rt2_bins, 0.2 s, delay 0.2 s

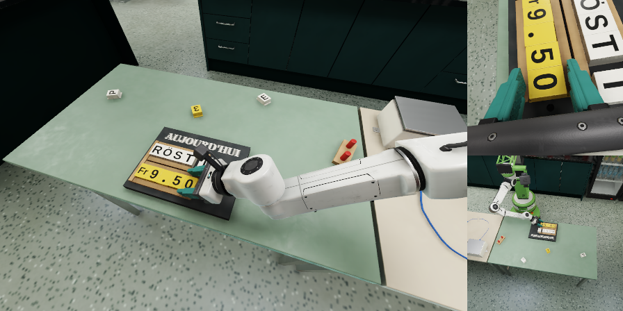R 686 363 52, 10 80 -59, 99 -12 0, 52. Base. Head 10 56. Camera 512 208 484, 54 10 -83, 18 -98 0

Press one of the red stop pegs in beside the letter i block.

0 136 113 153 128 128 114 158 128 128 128 128 128
